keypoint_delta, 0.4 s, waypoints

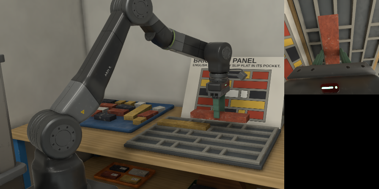R 265 347 1170, 0 100 0, -51 0 -86, 50. Base. Camera 440, -1 22 98, 100 6 0

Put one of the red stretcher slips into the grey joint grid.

R559519470497500493507501510 B500500500
